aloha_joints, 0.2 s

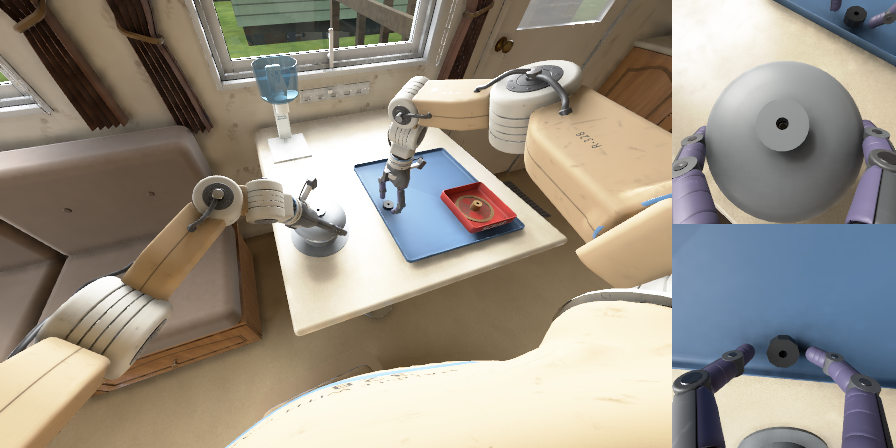R joints 96 29 -117 56 -69 16 -60, 497 -365 766, 0 0 -100, -100 0 0, 52, tips 0 -38 146, 0 30 147. L joints 58 -14 -49 56 -54 -47 146, 490 -136 799, 35 -49 -80, -82 -57 0, 126, tips 0 79 143, 0 -79 143. Torso joints 417. Base. Head -22 51. Camera 102 -31 1279, 58 -23 -78, -37 -93 0
[1.016, -0.241, -0.856, 0.983, -0.934, -0.826, 2.540, 1.00, 0.000, 0.079, 0.143, 0.000, -0.079, 0.143, 1.669, 0.501, -2.041, 0.973, -1.213, 0.283, -1.054, 0.41, 0.000, -0.038, 0.146, 0.000, 0.030, 0.147, 0.417, 0.000, 0.000, 0.000, -0.382, 0.891]

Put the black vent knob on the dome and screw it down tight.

[1.005, -0.236, -0.870, 0.976, -0.908, -0.813, 2.522, 1.00, 0.000, 0.033, 0.150, 0.000, -0.002, 0.142, 1.659, 0.497, -2.042, 0.965, -1.203, 0.280, -1.055, 0.24, 0.000, -0.025, 0.146, 0.000, 0.019, 0.146, 0.417, 0.000, 0.000, 0.000, -0.382, 0.891]
